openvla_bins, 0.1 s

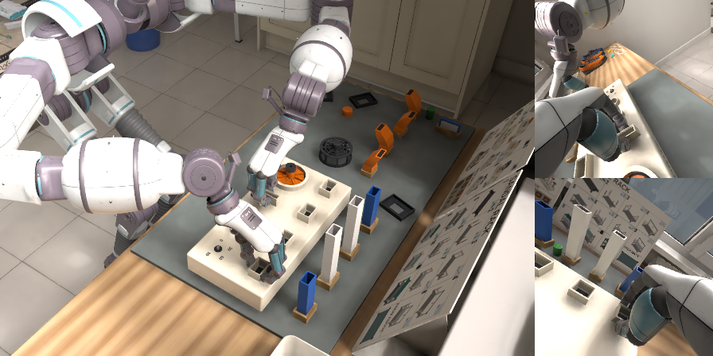R -16 183 1247, -2 74 68, 84 38 -39, 24, tips 21 37 152, 28 81 154, 5 81 155. L -4 33 1405, -2 73 68, 55 -56 62, 8, tips 20 -45 153, 30 -73 155, 6 -74 154. Base. Camera 1077, 1 -73 -68

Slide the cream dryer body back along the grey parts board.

128 129 128 128 128 128 19 128 128 128 128 128 128 128 128 128 128 129 129 128 128 128 0 128 128 128 128 128 128 128 128 128 128 128 128
